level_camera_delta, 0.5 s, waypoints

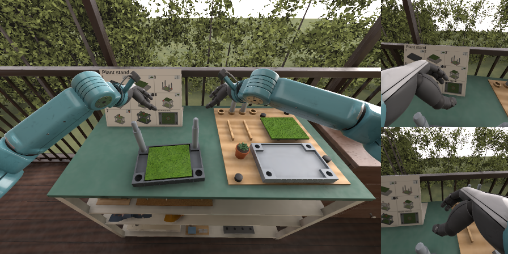R 80 311 471, -62 75 25, 38 1 92, 50, tips 15 15 124, 24 79 125, 6 79 126. L -150 311 458, 57 76 30, 46 0 -89, 49, tips 15 -15 124, 24 -79 125, 6 -79 125. Base. Head 0 44. Camera 559, 0 69 72, 100 0 0

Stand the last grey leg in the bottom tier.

R508545544502504500499t500500500i500499500m500499500 L575546558501504498500t500500500i500500500m500500500 B500499500
